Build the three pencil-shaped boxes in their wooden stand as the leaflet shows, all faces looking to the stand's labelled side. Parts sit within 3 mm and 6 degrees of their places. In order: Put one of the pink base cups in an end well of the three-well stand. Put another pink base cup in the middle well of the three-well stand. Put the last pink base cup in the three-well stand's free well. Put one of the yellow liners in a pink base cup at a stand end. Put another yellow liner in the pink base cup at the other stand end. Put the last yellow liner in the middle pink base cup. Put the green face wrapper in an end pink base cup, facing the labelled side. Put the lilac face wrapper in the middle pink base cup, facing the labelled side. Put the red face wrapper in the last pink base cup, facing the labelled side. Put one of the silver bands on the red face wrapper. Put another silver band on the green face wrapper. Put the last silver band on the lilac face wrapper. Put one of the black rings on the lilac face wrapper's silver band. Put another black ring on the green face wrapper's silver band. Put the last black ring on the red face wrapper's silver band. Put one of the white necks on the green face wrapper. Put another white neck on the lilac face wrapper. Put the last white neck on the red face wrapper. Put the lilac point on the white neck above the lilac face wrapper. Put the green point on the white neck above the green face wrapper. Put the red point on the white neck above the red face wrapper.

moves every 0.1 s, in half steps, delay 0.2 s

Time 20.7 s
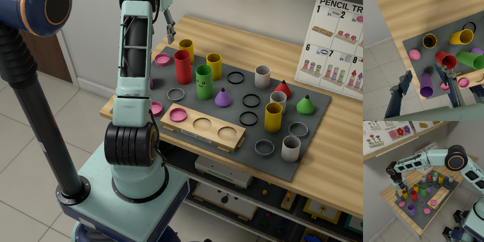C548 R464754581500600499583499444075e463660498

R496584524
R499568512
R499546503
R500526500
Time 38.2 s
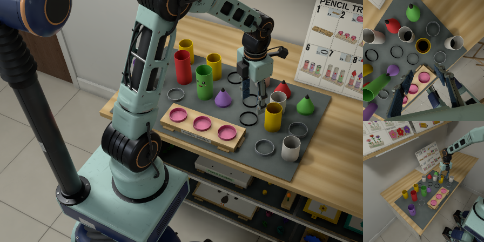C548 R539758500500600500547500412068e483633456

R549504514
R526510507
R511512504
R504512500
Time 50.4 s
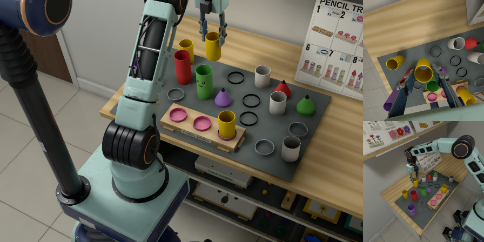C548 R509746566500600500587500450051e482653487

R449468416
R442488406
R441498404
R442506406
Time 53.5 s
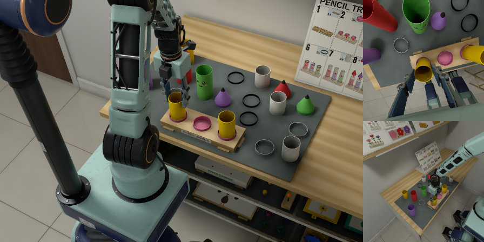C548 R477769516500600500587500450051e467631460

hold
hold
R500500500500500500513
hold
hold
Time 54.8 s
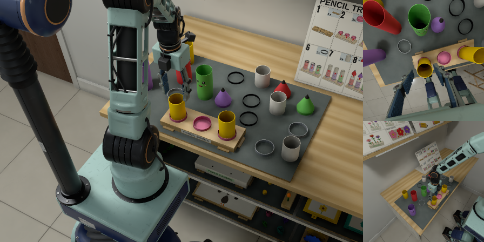C548 R477760518500600501587500450064e465629456

R509496600502500499500
R508500607
R510502606504500498500
R510500606
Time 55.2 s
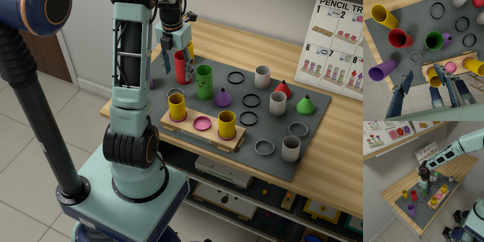C548 R479756537500600501587500450068e467633465

R509500605504500498500
R510502606
R510502606504498498500
R510500606
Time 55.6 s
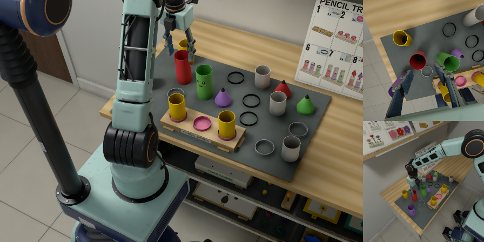C548 R481756560501600501587500450068e470643481

R510500602505500497500
R509502589
R505502569
R503506543
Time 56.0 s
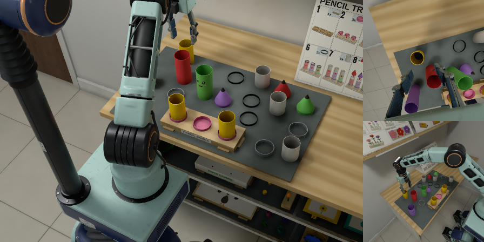C548 R484756582502600503587499451068e471659496

R502516521
R502520508
R501518502
R500512500
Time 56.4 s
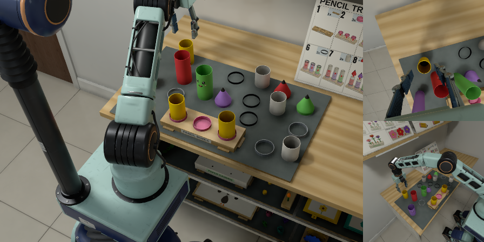C548 R485758590502600503587500450068e471669503

R500506500
hold
R500500500
hold
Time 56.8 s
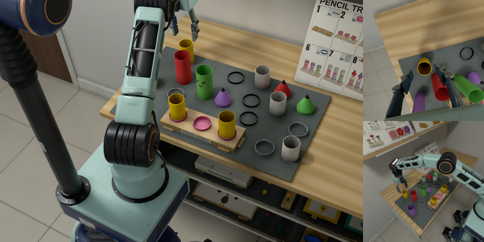C548 R485761590503600504587500451068e471670503

hold
R500506496
R500514491
R499528494
R499540498
R500544500
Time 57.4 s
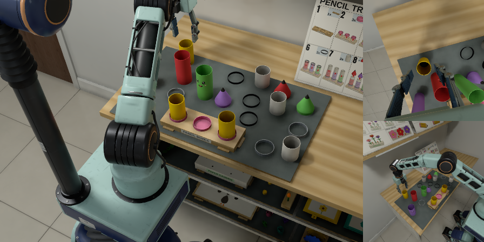C548 R485762589503600504587500451068e471669503

R500538500
R499528498
R500518500
R500506500
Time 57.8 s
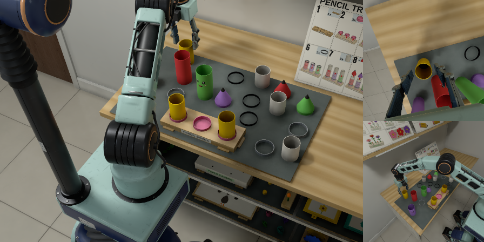C548 R485771589503600504587500450068e472672504

R500502500
hold
hold
R500500500500500500480
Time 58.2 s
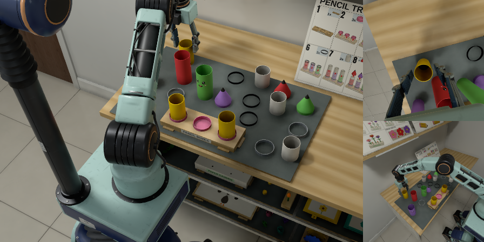C548 R484773589503600504587500451068e472673505

hold
hold
hold
hold
hold
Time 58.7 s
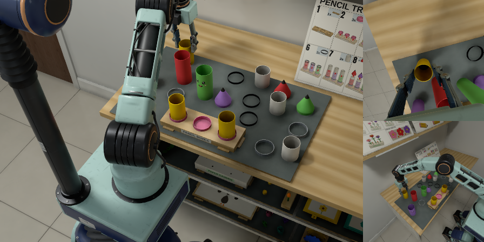C548 R484773589503600504587500451051e472673505

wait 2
R501486502
R501468502
R500436500
R501410497
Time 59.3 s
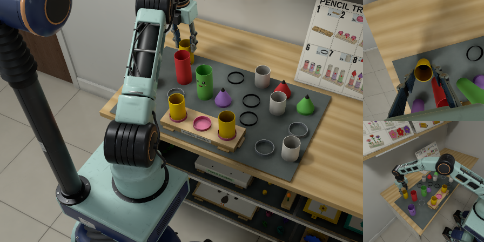C548 R484772589503600504587500451051e472673505

R501394497
R502396490
R504402471
R507408447
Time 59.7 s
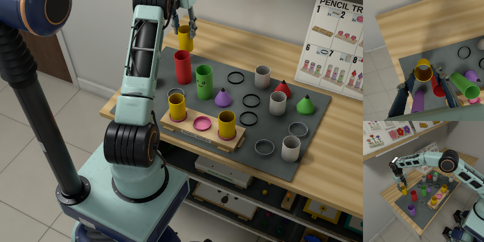C548 R485754589503600504587500450051e471666501

R511438419
R516470401
R516490392
R517496389
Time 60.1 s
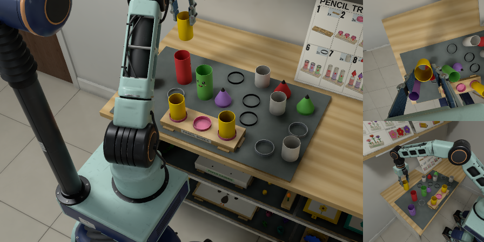C548 R486736578503600505587500451051e470652489

R516498387
R517498389
R516500392498500501500
R517502389
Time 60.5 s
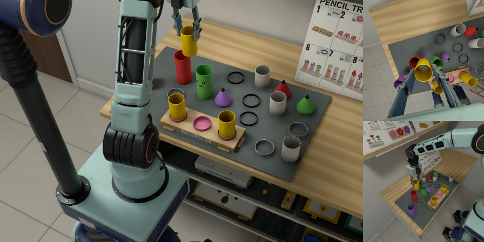C548 R489735554503600505587500451051e469636470

R518504388
R517512391
R515532399
R513554409
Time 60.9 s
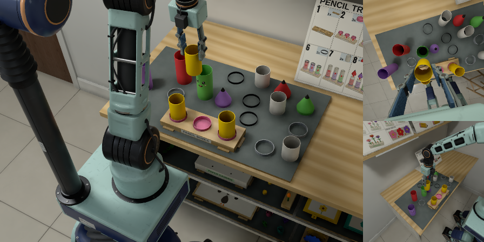C548 R493735530503600505587500451051e466628451

R511574423
R510584435
R506576459
R502564477
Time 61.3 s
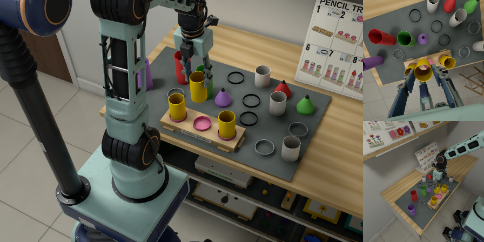C548 R495746510502600505587500451051e464625442

R500544491
R501524497
R500510500
R500504500
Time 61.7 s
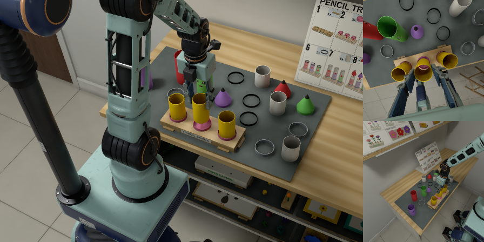C548 R496760504502600504587500451051e467627447

hold
hold
hold
hold
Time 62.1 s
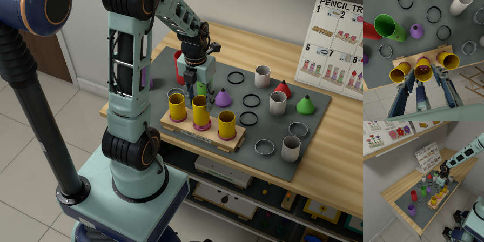C548 R496762504502600504587500451051e468627448

hold
R500506500
R501512502
R503514501
R503512501
R500512500
R500512500
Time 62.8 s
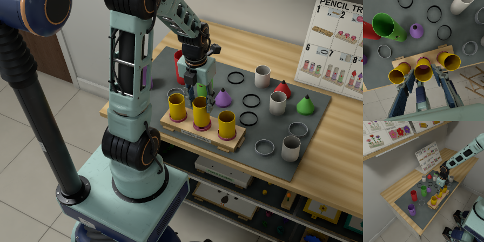C548 R496764504502600504587500451051e469628450

R500516500
R500518500
R499518498
R500512500
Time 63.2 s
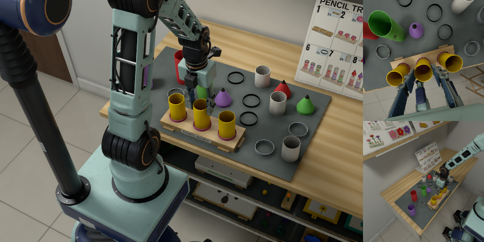C548 R497767504502600504587500451051e470629452

R500506500
R500502500
hold
hold
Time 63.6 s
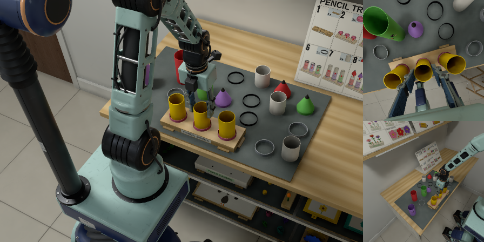C548 R497770504502600504587500451051e471629454

R500500500500500500513
hold
hold
hold
R500494500
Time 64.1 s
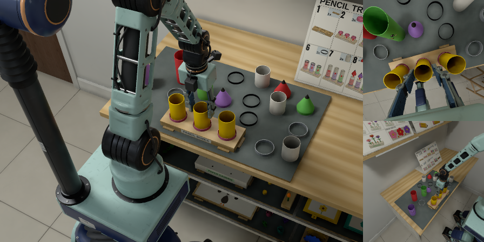C548 R497770504503600504587500451060e471629454

R500484500
R500462504
R502434513
R503422532498500501508
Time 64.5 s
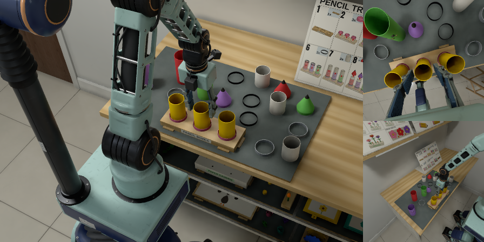C548 R497768504502600504587500451064e470629453

R504432558
R507458581496500502500
R509482594496500502500
R509496600496500502500
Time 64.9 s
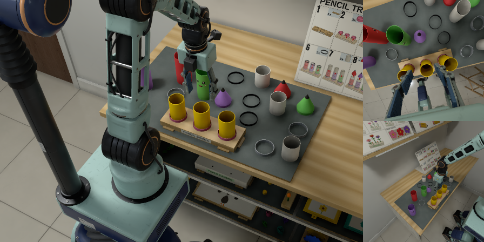C548 R497753511502600504587500450072e467627448

R508500601496500502500
R508500592
R508502574501500502500
R505504547501500502500
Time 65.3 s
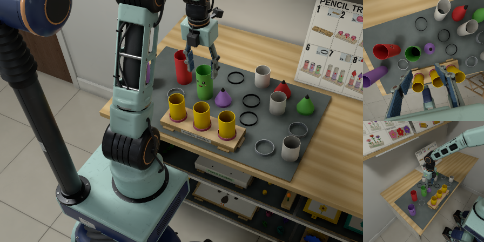C548 R499750532501600500587499450072e472633463

R502508526
R501510511
R501512502
R500510500
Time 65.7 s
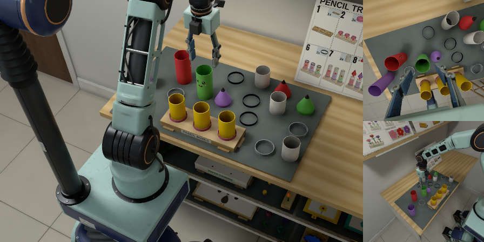C548 R500751543500600499587500450072e475638472

R500506500
hold
hold
R500500500
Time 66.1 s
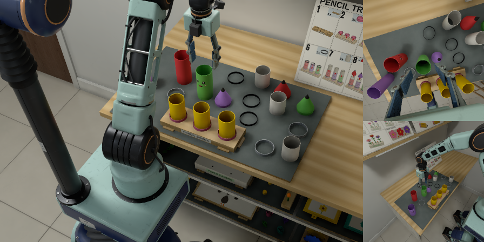C548 R500753544500600500587500450072e475639473

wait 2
R500506500
R500516500
R498530501
R498540501
R500544500
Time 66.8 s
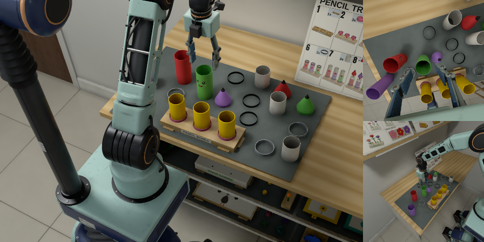C548 R500755544500600500587500450072e475639473

R500540500
R500530500
R500518500
hold
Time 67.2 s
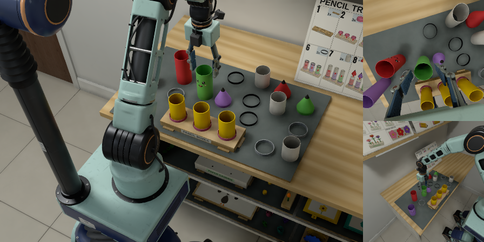C548 R500764544500600500587500450072e477643477

hold
hold
R500500500500500500481
hold
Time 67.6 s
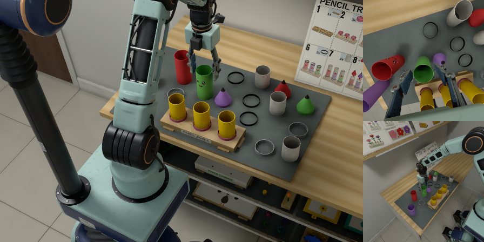C548 R500766544500600500587500450072e477643478

hold
hold
hold
hold
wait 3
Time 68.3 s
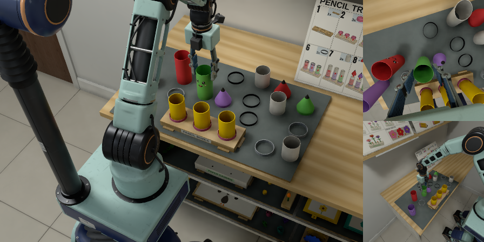C548 R500766544500600500587500450055e477643478

hold
R500488500
R500468500
R500436500
R503408496
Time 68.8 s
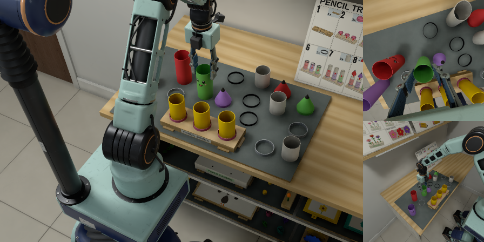C548 R500765544500600500587500450054e477643477

R506396481
R511398463500498500500
R521414438
R527436420498498501500
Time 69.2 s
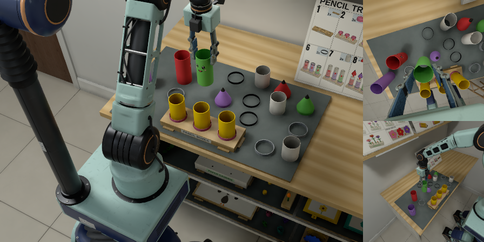C548 R501745541500600501587500450054e474637469

R531464404498496501500
R533484395
R535496391498496501500
R534500394
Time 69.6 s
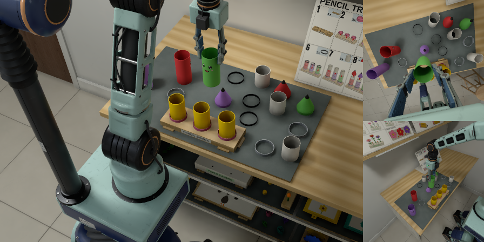C548 R507733523500600501588500453054e470629453

R532502402497498499500
R527500411497496499500
R520502437
R513504462
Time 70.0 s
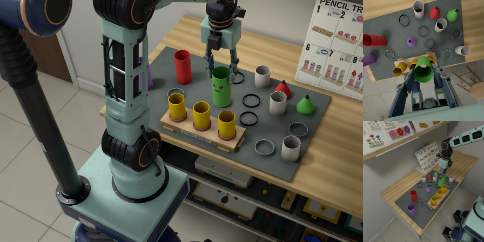C548 R514733501500600501589500454054e466625439

R507510483
R502512495
R500510500
R500506500
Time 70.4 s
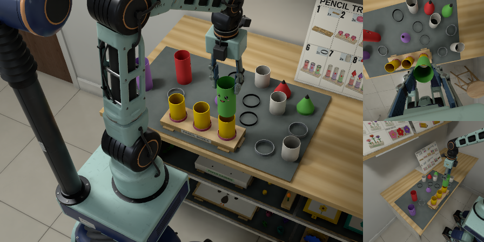C548 R516734493500600500590500455054e464624435

hold
hold
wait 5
R500506500
R500512500
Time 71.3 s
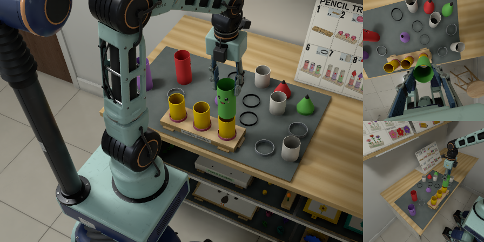C548 R516735493500600500589500455054e464624436

R500514500
R498514501
R498512501500498500500
R501512502
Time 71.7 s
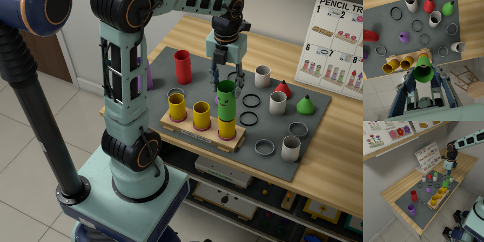C548 R516738493500600500589500455054e465625437

R500512500
R500514500
R500518500
R500526500
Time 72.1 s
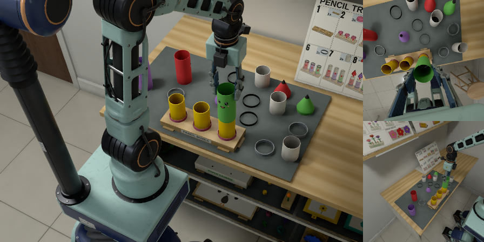C548 R516741493500600500590500456054e466625438

R500536500
R500542500
R500542500
R500538500
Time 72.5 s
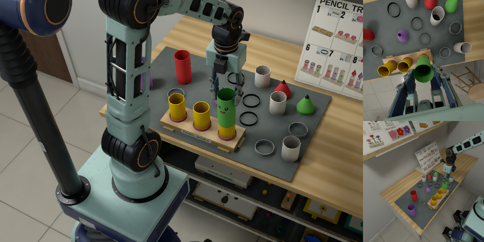C548 R516747493500600500590500456054e468625440

R500532500
R500526500
R500522500
R500516500
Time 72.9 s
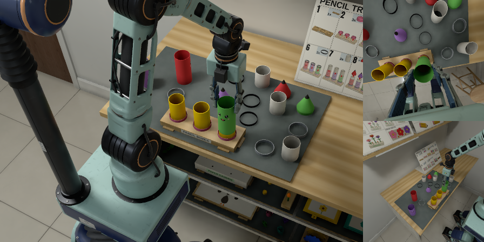C548 R516755493500600500590500456054e471627445

R500512500
R500512500
R500516500
R500520500
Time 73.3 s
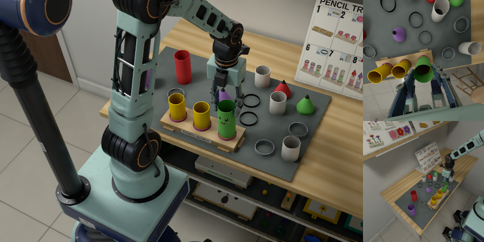C548 R516758493500600500590500456054e473628447

R500516500
R499512498
R500506500
R500502500
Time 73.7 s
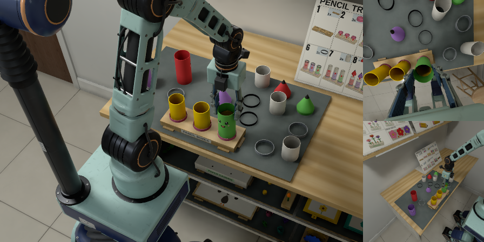C548 R516762493500600500590500456054e475629449

hold
hold
R500502500501500502513
hold
R500500500500500500500
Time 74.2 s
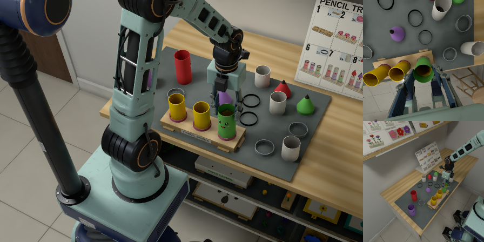C548 R516763493500600500590500456055e475629449

hold
R500492500
R500482500
R499464503
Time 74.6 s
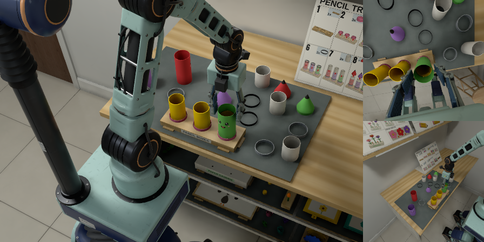C548 R516763493500600500590500456068e475629449

R494444505500502500500
R484446517500504500504
R467468532500506500500
R448488548498510501500
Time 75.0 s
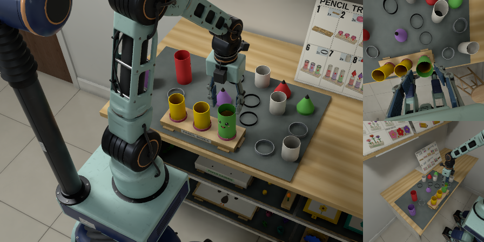C548 R515753494500600500589500455068e471627445

R434496561500514500500
R426500568500516500500
R422502572500516500500
R424502571500514500500
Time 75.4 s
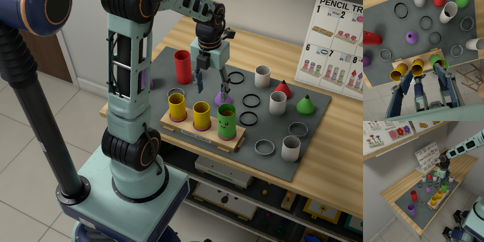C548 R503750506500600500585500448072e468626445

R424500571501514502500
R422500572501516502500
R424500571501516502500
R424500571503516501500
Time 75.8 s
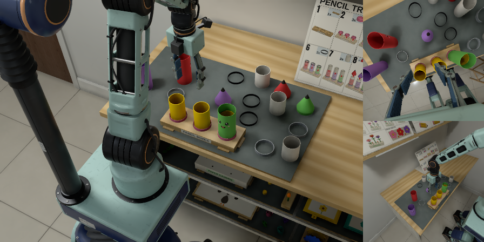C548 R486750522500600499579500438072e466628453

R424500571502516499500
R422500572500516500500
R425502573501514502500
R425502570503514501500
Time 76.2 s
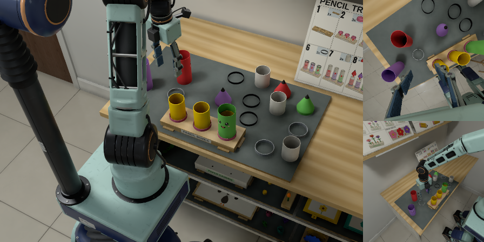C548 R470750537500600499570499429072e463632463

R424500571503516501500
R431500563502514499500
R443500553500510500500
R460502537501508502500
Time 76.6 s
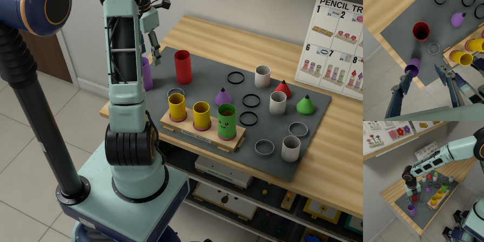C548 R453750553500600500562500421072e458638475

R478508522
R491512509503502501500
R497512504
R500510500
